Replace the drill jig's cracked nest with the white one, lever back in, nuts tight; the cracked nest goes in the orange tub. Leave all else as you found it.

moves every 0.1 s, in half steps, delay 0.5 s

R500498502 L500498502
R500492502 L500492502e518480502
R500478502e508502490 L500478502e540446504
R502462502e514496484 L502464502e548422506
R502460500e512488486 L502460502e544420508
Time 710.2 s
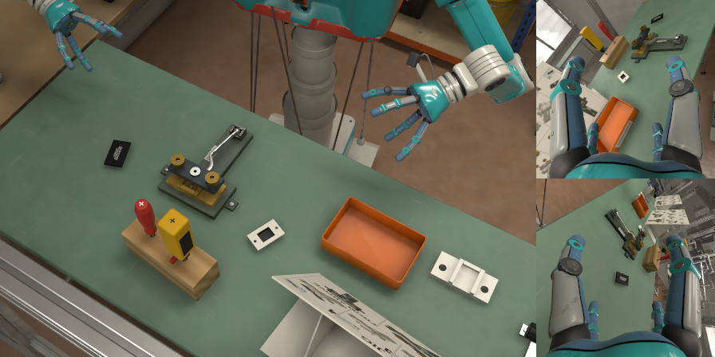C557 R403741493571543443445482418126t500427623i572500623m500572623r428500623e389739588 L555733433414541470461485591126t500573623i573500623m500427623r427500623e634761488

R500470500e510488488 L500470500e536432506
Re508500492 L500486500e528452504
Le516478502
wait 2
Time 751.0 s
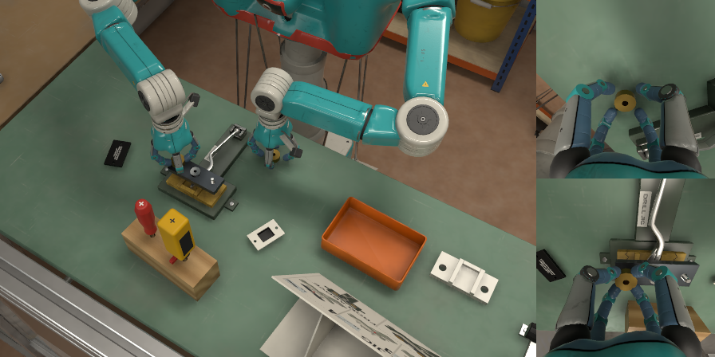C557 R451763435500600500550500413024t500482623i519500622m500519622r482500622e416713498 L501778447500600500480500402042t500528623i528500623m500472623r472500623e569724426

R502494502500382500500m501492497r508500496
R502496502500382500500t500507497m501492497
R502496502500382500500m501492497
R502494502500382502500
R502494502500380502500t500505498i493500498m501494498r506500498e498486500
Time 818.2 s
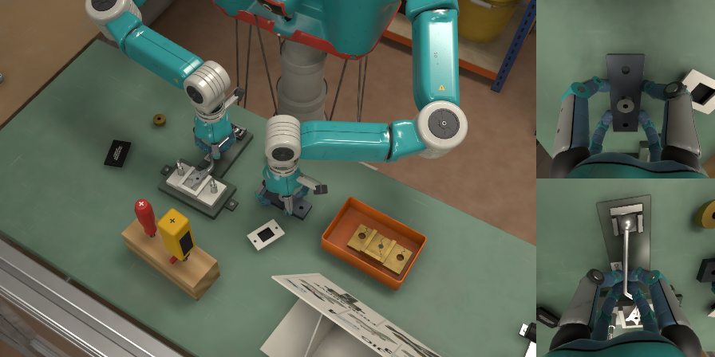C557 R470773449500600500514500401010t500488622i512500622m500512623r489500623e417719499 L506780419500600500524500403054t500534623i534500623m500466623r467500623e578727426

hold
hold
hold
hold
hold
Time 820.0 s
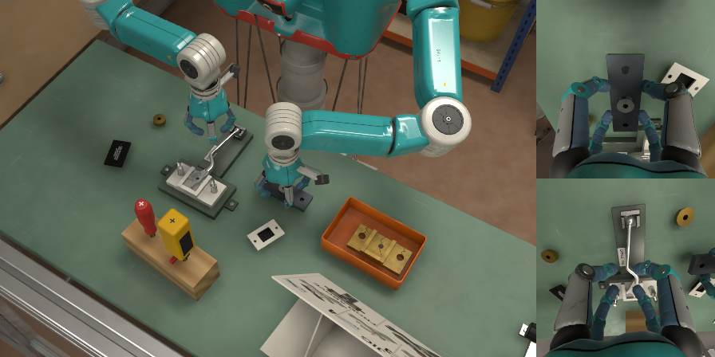C557 R467755451500600500522500402040t500473623i526500623m500526623r474500623e413708499 L506769419500600500524500403054t500534623i534500623m500466623r467500623e578722425

R454498536502396502500 L482466506e482476494
R452498536502396502500 L468472508e466482496
R452498536500396500500 L454474510e454478498
R454496536500396500500 L438480512e440470500
R456498536500396502500 L426484516e426476506
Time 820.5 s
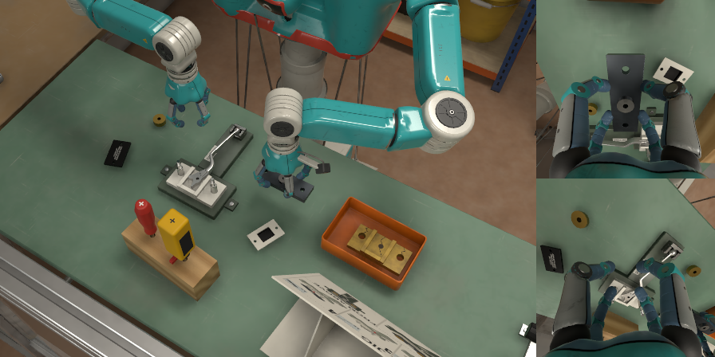C557 R455754460500600499587500450043t500472623i528500623m500528623r472500623e401707509 L505760419500600500524500403054t500534623i534500623m500466623r467500623e577716423

R460504534500396502500 L412488518e416484514
R464510530502396502500 L402492517
R472520522502394502500 L396494519
R480530514500398500500 L398494519
R490538510500406500500 L414502518
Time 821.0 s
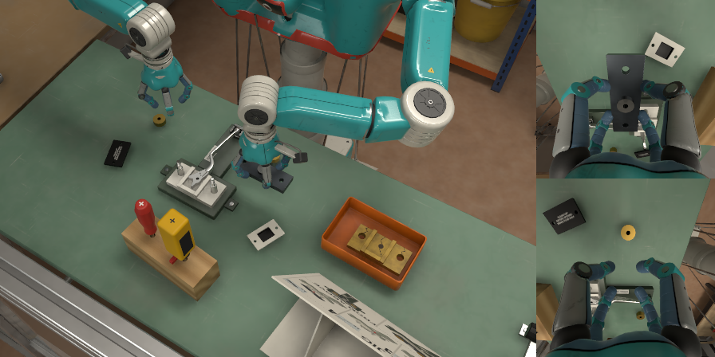C557 R442755470500600499590500544043t500472623i528500623m500528623r472500623e390704521 L491755422500600500524500403054t500534623i534500623m500466623r467500623e562710423

R496542506500420502500 L434512514
R502534502500444502500 L464518508
R502520500500466500500 L490518504
R502506502500484500500 L502510502
hold
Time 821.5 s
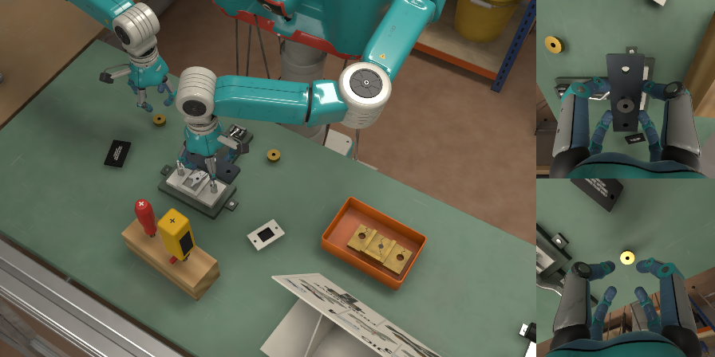C557 R435762475500600500515500599043t500472623i528500623m500528623r472500623e386706528 L464755427500600500524500403054t500534623i534500623m500466623r467500623e536706433

Li477501492m501523492r522501492
R500496502500500500500
hold
hold
R500504502 L500496502
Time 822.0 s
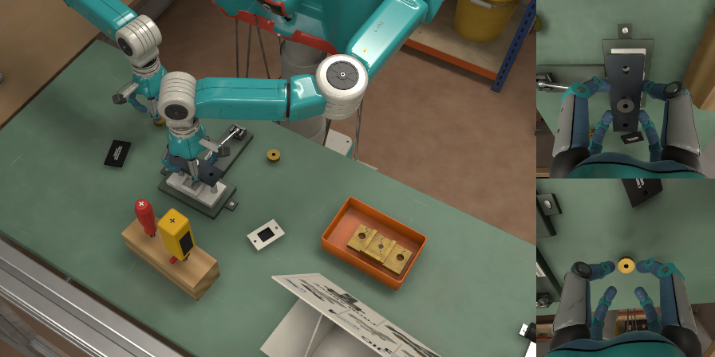C557 R435767475500600500485500599043t500472623i528500623m500528623r472500623e386708528 L459760428500600500524500403054t500534623i534500623m500466623r467500623e531708436

R500512502
R500520502 L502500502
R500528502 L502504502
R502534502 L502508502500498500500
R502534502t500504500i496500500m500497500r505500500 L500510502
R500524502t500510500i495500500m500490500 L500508502i477501492m501523492r522501492
R500514502t500505500i495500500r506500500 L502502502i477501492m501523492r522501492
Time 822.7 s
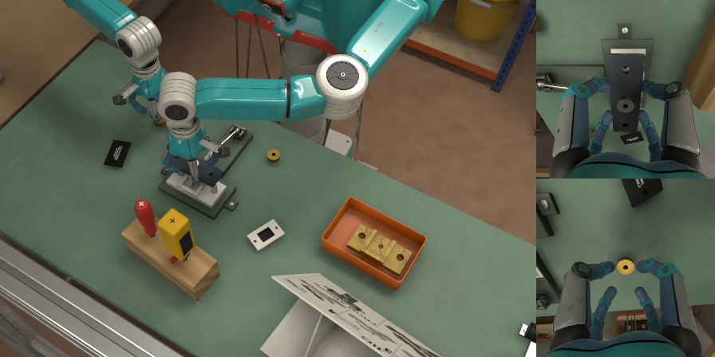C557 R435770475500600500485500599043t500472623i528500623m500528623r472500623e386710529 L459760428500600500524500403054t500534623i534500623m500466623r467500623e531708436

Rt500505500i495500500m500496500r506500500 Li477501492m501523492r522501492
Rt500503500i495500500m500496500r506500500 Li477501492m501523492r522501492
Rt500501499i498500499m500499499r502500499 Li477501492m501523492r522501492
Rt500506497i491500496m500490496r509500496 Li477501492m501523492r522501492
Rt500512494i484500492m500483491r516500491 L500494502i477501492m501523492r522501492
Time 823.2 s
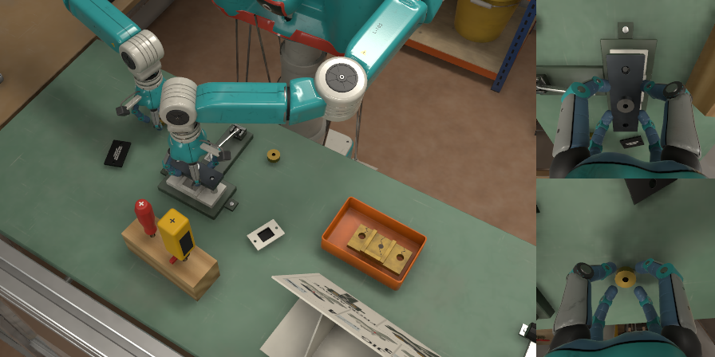C557 R435778475500600500485500599032t500478623i525500623m500523623r476500623e387714529 L459764428500600500525500403054t500534623i534500623m500466623r467500623e531710437

Rm500483492r516500492 Li477501491m501523491r522501492
Ri486500494 Li477501491m501523491r522501492
Li477501492m501523492r522501492
Li477501492m501523492r522501492
L502496502i477501492m501523492r522501492
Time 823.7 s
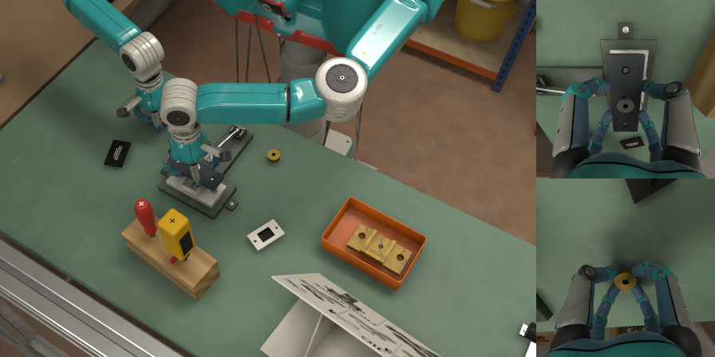C557 R435779475500600500485500599025t500481623i519500622m500519622r481500623e387714529 L459764428500600500525500403054t500534623i534500623m500466623r467500623e531710436

L502498502i477501492m501523492r522501492
L502502502i477501492m501523492r522501492
L500506502i477501492m501523492r522501492
L500508502i477501492m501523492r522501492
L500512502i477501492m501523492r522501492
L500514502i477501492m502523492r522501492
